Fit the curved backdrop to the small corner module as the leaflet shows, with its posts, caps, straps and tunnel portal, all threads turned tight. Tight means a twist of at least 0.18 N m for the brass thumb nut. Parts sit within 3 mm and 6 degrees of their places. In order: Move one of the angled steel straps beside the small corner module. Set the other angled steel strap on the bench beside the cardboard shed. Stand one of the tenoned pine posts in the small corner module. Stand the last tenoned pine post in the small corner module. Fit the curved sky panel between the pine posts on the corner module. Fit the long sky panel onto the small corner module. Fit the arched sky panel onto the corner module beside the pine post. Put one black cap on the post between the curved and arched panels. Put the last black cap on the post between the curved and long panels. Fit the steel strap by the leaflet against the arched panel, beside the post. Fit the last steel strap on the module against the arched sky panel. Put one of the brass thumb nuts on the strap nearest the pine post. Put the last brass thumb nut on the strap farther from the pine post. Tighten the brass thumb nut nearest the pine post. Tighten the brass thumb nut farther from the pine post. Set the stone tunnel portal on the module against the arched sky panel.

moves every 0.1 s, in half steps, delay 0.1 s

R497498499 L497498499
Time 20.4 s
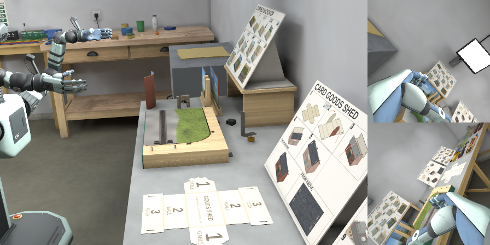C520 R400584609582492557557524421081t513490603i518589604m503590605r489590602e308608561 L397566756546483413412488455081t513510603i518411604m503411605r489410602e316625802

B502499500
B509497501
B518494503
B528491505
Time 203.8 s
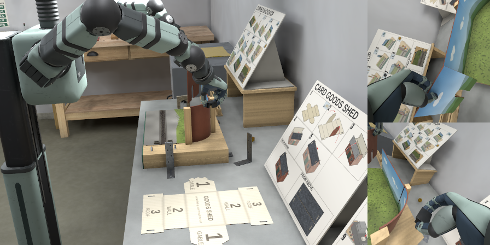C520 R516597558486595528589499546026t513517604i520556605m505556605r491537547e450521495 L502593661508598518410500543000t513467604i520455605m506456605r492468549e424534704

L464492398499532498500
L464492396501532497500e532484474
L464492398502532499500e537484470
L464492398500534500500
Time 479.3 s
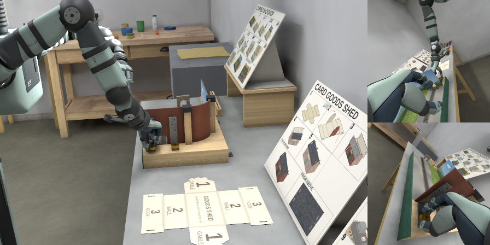C520 R467628552501599511555490583017t510522604i520548605m506554606r492536547e431522515 L439597606496589455442534574039t513487605i520435606m505435606r492466556e376553692

R503500497500512500500
R501500497500522500500
R500498496500516500500
Rt509525491m497483492
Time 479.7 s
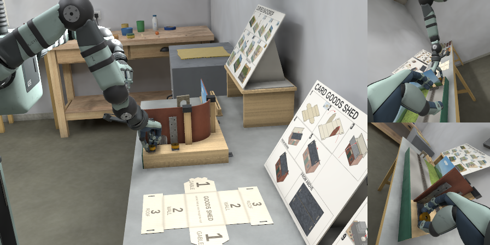C520 R467628552502599511563490577017t510522604i520548605m508554606r492536547e430520516 L439597606496589455442534574039t513487605i520435606m505435606r492466556e376553692

hold
R503500492499502498500t503522492m497483491
R503500490t495516494i498490496m497481490
Rt494511496m497487495
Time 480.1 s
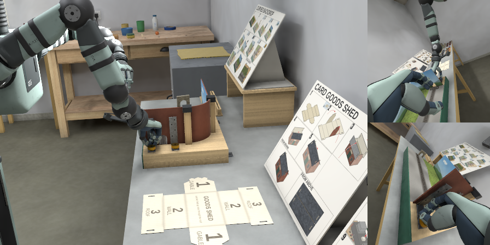C520 R467628553502599511564490576000t522537600i519544604m507550604r492536547e430520517 L439598606495589455442534574039t513487605i520435606m505435606r492466556e376553692

Rt496510496i498492497m498488495
R502498484t495503499i500498499m500494497r500500501
Rt492489503i501509501m501504499r500499504
Rt491480504i501517501m500512500
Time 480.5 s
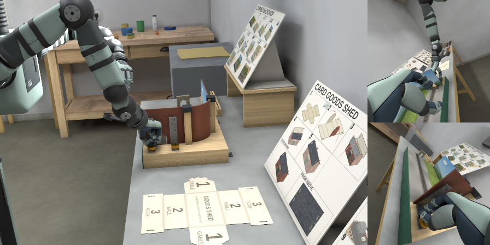C520 R467628553502599511564490577000t522538600i519546604m505551605r492535548e430520517 L439597606496589455442534574039t513487605i520435606m505435606r492466556e376552692

R503500486t490477504i501515501m500513500r500499505
Rt488474504i500511501r500499505
Rt486471504i501510501m500504500
Rt485471502i501509500
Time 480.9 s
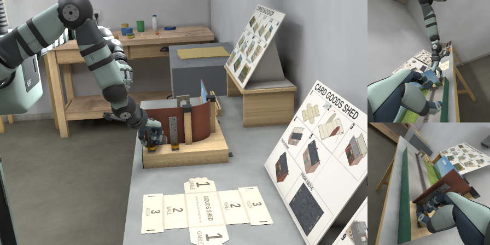C520 R468628551503599511564490576033t514516605i520561606m505563605r492534554e430520516 L439597606496589456442534574039t513487605i520435606m505435606r492466556e377552691

Rt495493500i500502500m500499500
Rt501505500
Rt503510500i500498500
Rt503508500
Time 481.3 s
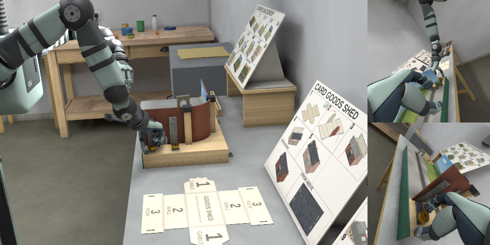C520 R468628551503599511564490576039t511512604i520563606m505563605r492534555e430520516 L439598606495589455442534574039t513487605i520435606m505435606r492466556e376553692

hold
hold
hold
hold
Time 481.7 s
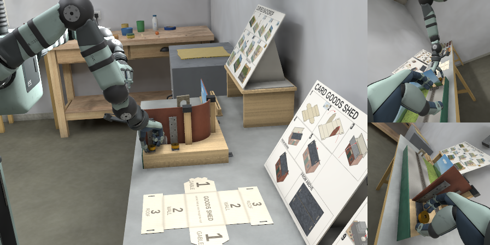C520 R468628551503599511564490576034t512516604i520563605m505562605r492534555e430520516 L439598606495589456442534574039t513487605i520435606m505435606r492466556e376553692

hold
R497486497500498500500
R498476496500496500500
R498482496500494500500
R497494497500490500500
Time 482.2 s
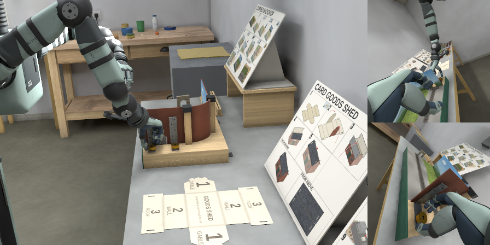C520 R468625551502599511562490578034t512516604i520563605m505562605r492534555e428518516 L439597606496589455442534574039t513487605i520435606m505435606r492466556e376553692

R499498498500488500500
R499498498500488500500
R498498496500488500500
R497500497502488499500
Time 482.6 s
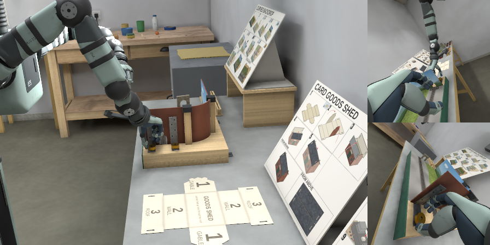C520 R468624551501599510555491583034t512516604i520563605m505562605r492534555e429519515 L439598606495589455442534574039t513487605i520435606m505435606r492466556e376553692

R498500496502486499500
R498498496500488500500
R498498496500488500500
R497498497500488500500
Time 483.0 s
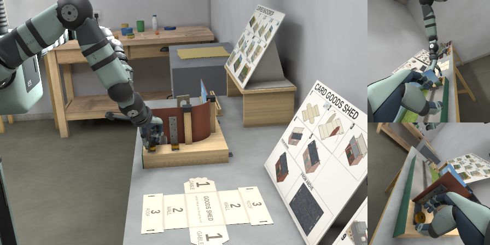C520 R468624551500599511547490588034t512516604i520563605m505562605r492534555e430520514 L439597606495589456442534574039t513487605i520435606m505435606r492466556e376553692

R497498497500488500500
R497498499500488500500
R498500496500488500500
R498500496500488500500
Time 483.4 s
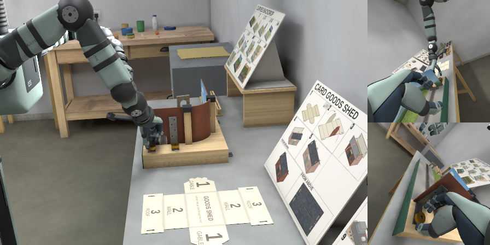C520 R468624551499599511539490592034t512516604i520563605m505562605r492534555e430521513 L439597606496589455442534574039t513487605i520435606m505435606r492466556e376553692

R498498496500488500500
R498498496500490500500
R497498499500494500500
R497498499
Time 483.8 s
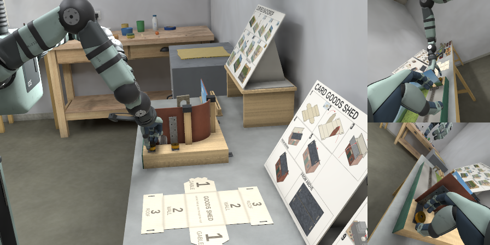C520 R468624550498599510531491595034t512516604i520563605m505562605r492534555e431522513 L439597606496589455442534574039t513487605i520435606m505435606r492466556e376553692

hold
hold
Rt500502500i500496500m500497500
Rt500506500i500493500m500493500
Rt500509500i500490500m500490500
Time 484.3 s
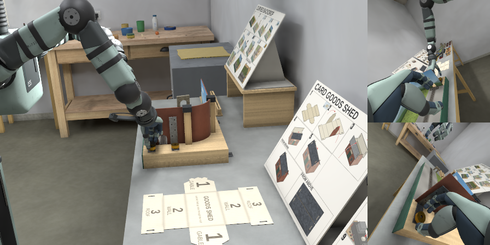C520 R468624550498599510531491595030t512517604i520560605m505560605r492534555e431522513 L439597606496589455442534574039t513487605i520435606m505435606r492466556e376553692

Rt500511500i500489500m500489500
Rt500510500i500494500m500495500
Rt500503500i500494500m500495500
Rt500503500m500497500
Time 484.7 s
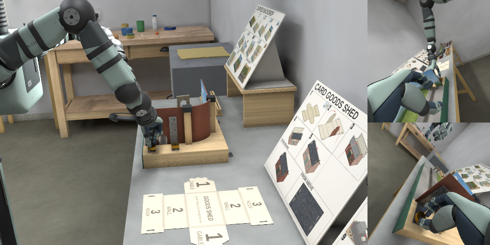C520 R468624550498599510531491595010t512528604i520550606m505551605r492534555e431522513 L439597606496589455442534574039t513487605i520435606m505435606r492466556e376553692

Rt501503499i499497499m500497499
Rt502514495i498493497m500493497r500500499
Rt500502500i499500500m500499500r500500501
Rt500504498i500498499m500498499r499500500
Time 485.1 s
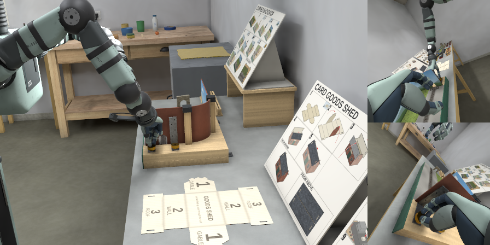C520 R468624550498599510531491595000t513536602i519545604m505545604r492534555e431522513 L439597606496589455442534574039t513487605i520435606m505435606r492466556e376553692

Rt501508497i499495498m500496498r500500498
Rt500497501i501501500m500501500r500500501
Ri501503502m500503502r500500501
hold
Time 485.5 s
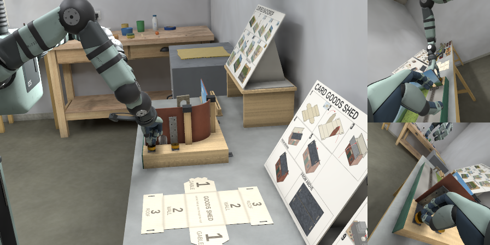C520 R468624550498599510531491595000t513534603i520546605m505546604r492534555e431522513 L439597606496589455442534574039t513487605i520435606m505435606r492466556e376553692

hold
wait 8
R497502499
R497506499501498497500
R497506499
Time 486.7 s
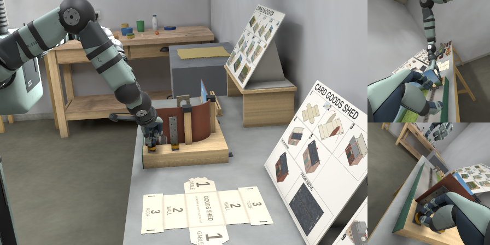C520 R468625550498599510530491595004t513531604i520548606m505548605r491534556e431523513 L439597606496589455442534574039t513487605i520435606m505435606r492466556e376553692

R497508499
Rt499499501
hold
Ri500500499
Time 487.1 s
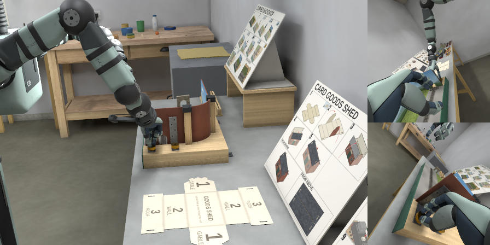C520 R468625550499599511530490595004t513531604i520548606m505548605r491534556e431523513 L439597606496589456442534574039t513487605i520435606m505435606r492466556e376553692

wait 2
R499510498
R499512498
R497514499
R497516499
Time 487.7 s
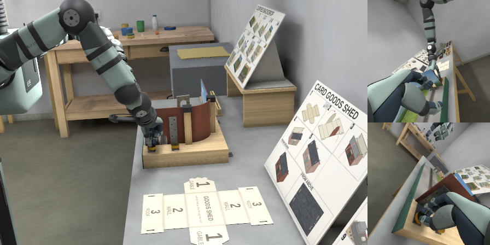C520 R468625550499599511530490595004t513531605i520548605m505548605r491534556e431523513 L439597606496589456442534574039t513487605i520435606m505435606r492466556e376553692

Rt498498501
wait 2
R497520499t498498500
R497522499
R497524499t497497500
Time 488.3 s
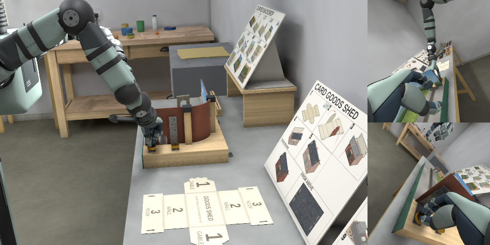C520 R468625550499599511530490595004t513532604i520548605m505548605r491534556e431523513 L439597606496589456442534574039t513487605i520435606m505435606r492466556e376553692

hold
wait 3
R499526498
R499528498
R497530499
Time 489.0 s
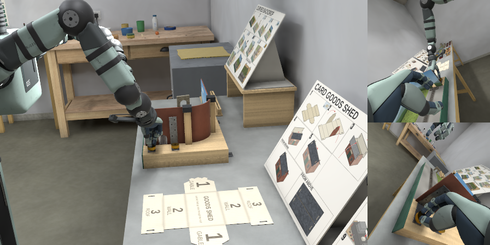C520 R468625550499599511530490595003t514532604i520548605m505548605r491534556e432524513 L438597605496589456442534574039t513487605i520435606m505435606r492466556e377552691

Rt496496502
R502502499t498500500i500499500m500498499
Rt500505498i499497499m500496498r500500498
Rt501511496i499494498m500494497
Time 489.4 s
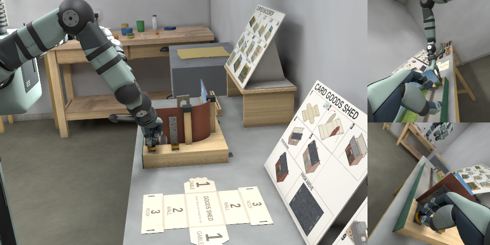C520 R469625550499599510530490595003t513531604i520547605m505546605r491534555e431523513 L439598606495589455442534574039t513487605i520435606m505435606r492466556e376553692

Rr500500497
hold
Rt500493502i500504501m500504502r500500502
R497504499t500493502
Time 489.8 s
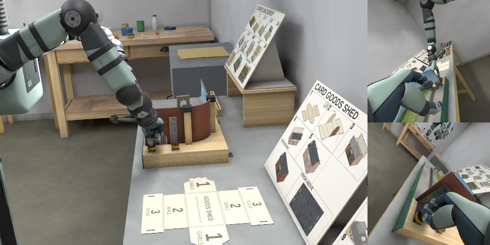C520 R468625550499599511530490595000t513537602i520545604m505544604r491534553e431523513 L439597606496589455442534574039t513487605i520435606m505435606r492466556e376553692

R496510500i500503501
R495514498t499494502m500503501
R493518499t499493502m500503501
Rt500492503m500504501
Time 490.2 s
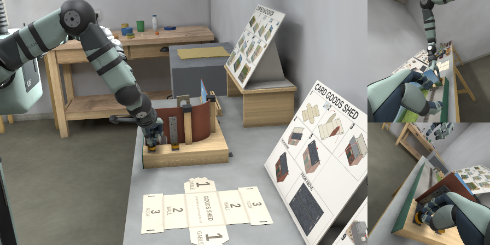C520 R468625551500599511530489595000t512536602i520548605m505546604r491534556e432524513 L439597606496589456442534574039t513487605i520435606m505435606r492466556e376552692

R495518498t500490503m500504502
Rt500489504
Rt501488504
Rt501487504
Rt501486503
R494520496499506503500t501486503m501502501
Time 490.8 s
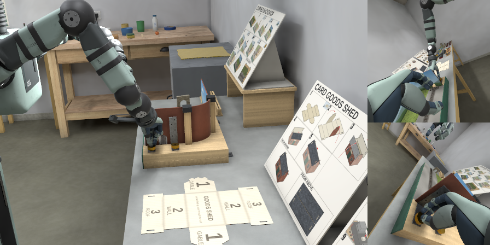C520 R468625551500599511530489595001t512535603i520548605m505549606r491534556e432524513 L439597606496589455442534574039t513487605i520435606m505435606r492466556e376553692

R493520494499518503500t501485503
R493520494501530502500t501485504
R493520494499534503500t502484504
R491520495499530503500t502484503m500501500
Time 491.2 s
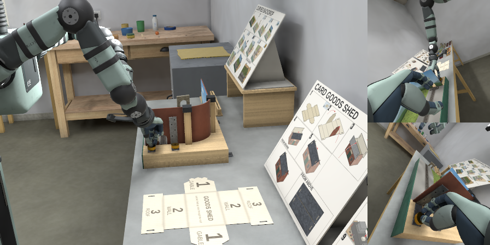C520 R468625551502599512547489588002t512534604i520548605m506550606r491534556e430521513 L439597606496589455442534574039t513487605i520435606m505435606r492466556e376553692

R491520495498516501500t502483503m499499499
Rt503482503m499498499
R491520495499502503500
Rt503482504
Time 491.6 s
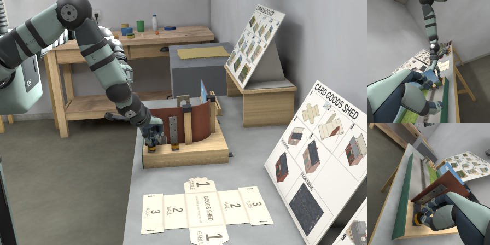C520 R468625551503599512553488584003t512533603i520548605m505549605r491534556e430520514 L439597606496589455442534574039t513487605i520435606m505435606r492466556e376553692

Rt504481504
R491522493499504503500
R491522493499516503500t504480503
R489522494499528503500t504480503
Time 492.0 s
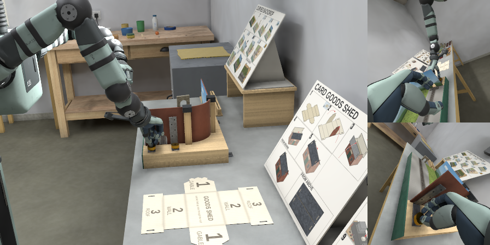C520 R469625551504599512558488581003t512533604i520548605m505548605r491534556e429519514 L439597606496589455442534574039t513487605i520435606m505435606r492466556e376553692

R490522496499532503500
R488522496499530503500t505479503
R488522496499518503500
hold
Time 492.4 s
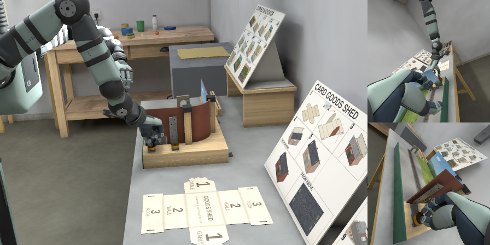C520 R469625551507599511573488567003t511532604i520548605m505548605r491534556e428517517 L439597606496589455442534574039t513487605i520435606m505435606r492466556e376553692

Rt506479503
hold
R488522496500504504500
R488522496500516504500
R486522497499528503500t506479502
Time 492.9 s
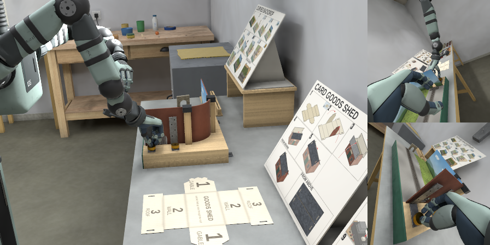C520 R469625551506599511575488565004t512532604i520548605m505548605r491534556e427517518 L439597606496589456442534574039t513487605i520435606m505435606r492466556e376553692

R486522497499534503500
R487522499500530504500t507479502
R487522499500516504500
hold
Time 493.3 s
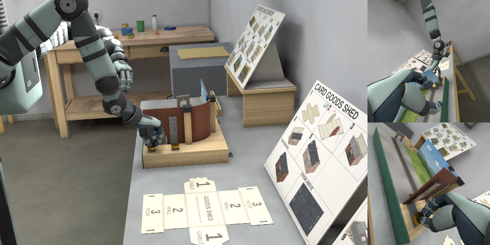C520 R469625550509599509587488547005t512531603i520548605m505548605r491534556e426515523 L439597606496589455442534574039t513487605i520435606m505435606r492466556e376553692

R485520500t507481504
Rt508481504
R486516502
R486506502
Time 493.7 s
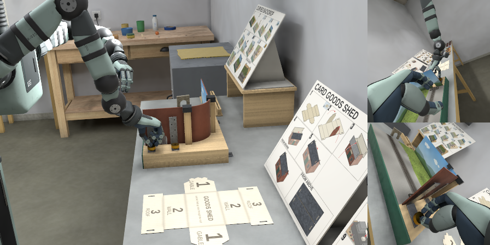C520 R469625550508599509588488546004t512532603i520548605m505548605r491534556e426515523 L439597606496589456442534574039t513487605i520435606m505435606r492466556e376553692

R486496502
R485486500t508482503
R493478499t501498501
R497484497t495513499
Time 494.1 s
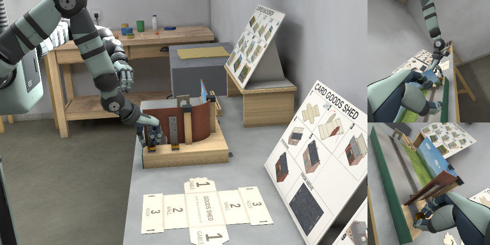C520 R467623551507599509588490547022t520514607i520548605m505548605r491534556e423512523 L439597606495589455442534574039t513487605i520435606m505435606r492466556e376553692

Rt493516498
hold
hold
Rt499503499
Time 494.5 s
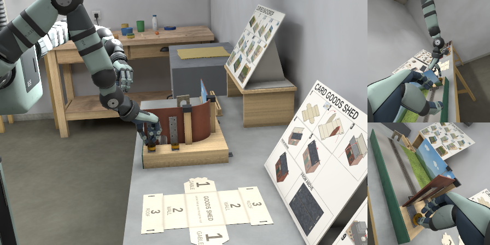C520 R467622551507599509588490547007t513529605i520548605m505548605r491534556e423511523 L439597606495589455442534574039t513487605i520435606m505435606r492466556e376553692

Rt500501499i500501500
Rt500497499i500504500m500504500
Rt500492500i500508500m500507500
Rt500489500i500510500m500510500
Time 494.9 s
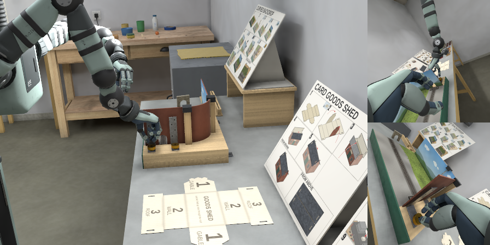C520 R467622551507599509588490547008t513529604i520550605m505550605r491534556e423511523 L439597606496589455442534574039t513487605i520435606m505435606r492466556e376553692

R499500498t500488500i500511500m500511500
hold
Rt500495500m500505500
hold
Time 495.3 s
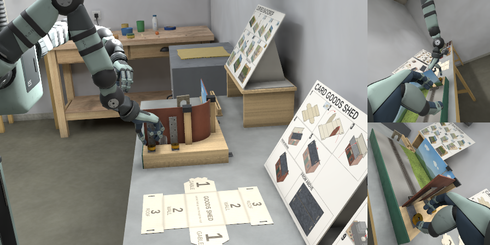C520 R467622551507599509588490547031t513517604i520561605m505561605r491534556e423511523 L439597606495589455442534574039t513487605i520435606m505435606r492466556e376553692

hold
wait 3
Lt500503501i500495501m500505498
Lt499511501i497487501m499516487
Lt500519500i496480499m499526472
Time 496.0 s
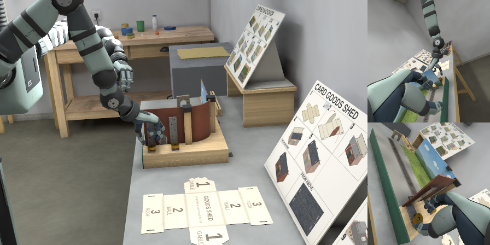C520 R467622551507599509588490547034t512516604i520562605m505562605r491534556e423511523 L439597606496589455442534574042t513490605i519430607m505441603r492466556e376553692

Lt500520498i495481497m500523462
Li495488497m501513469
Lt500507498m501502485
Lm501501495
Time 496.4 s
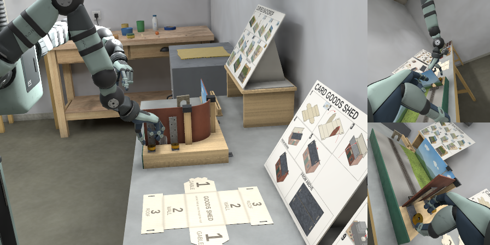C520 R467622551507599509588490547034t512516604i520562605m505562605r491534556e423511523 L439597606496589455442534574059t513509604i513412604m505463564r492466556e376553692

Lm500500498
hold
hold
R498496496 L500500500t500497501i500502501
R503478490503504501500 L509504516501494502500t500493502i500507502
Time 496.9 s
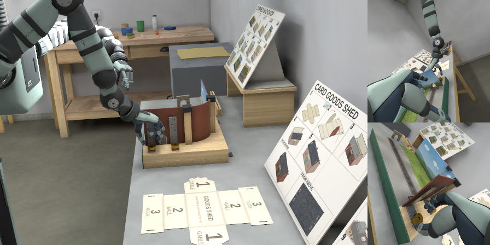C520 R467621551507599509588489547034t512516604i520562605m505562605r491534556e423511523 L439598606496589455442534574060t513510603i513411604m505463563r492466556e376553692

R508456482503508503500 L522510537502486506500t500491502i500510502m500500499r500500499
R514440477507516506500 L533514554501478508500t500497501i500504501m500501500r500501500
R522430474510524509500 L541518568500474511500i500501500r500501500
R527424472510526509500 L543520573500474511500t500496501i500504501m500500499r500500499
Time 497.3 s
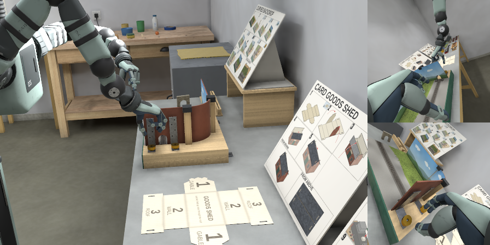C520 R471609547504599514593491535034t512516604i520562605m505563605r491534556e416503519 L446601618497589455429530564051t513504605i513418606m505464562r492467555e373554692

R529424471512528508500 L544520575500472511500t500501500i500500499m500499500r500499500
R526424470513530510500 L546520576500470511500t500501500i500499500
R526424470515528509500 L546520576500470511500t500498500i500502500m500500499
R527424472514528507500 L546522576498470512500t500502499i500499500m500501500
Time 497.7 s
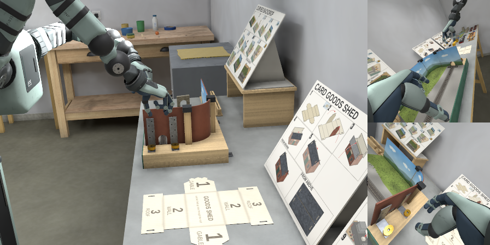C520 R477592541501597524599496513034t512516604i520562605m505563605r491534556e407495514 L457606635499589454415523547050t513504605i513419606m505463562r492466555e373554692

R524430473513526505500 L546522576498470512500t500500499
R519442477510522504500 L548520580498470512500t500498500i500503500
R513460484508516503500 L547520578496470510500t500492502i500509501m500500498r500500498
R507478491 L547522578496470510500t500499500i500499500m500499500r500501500
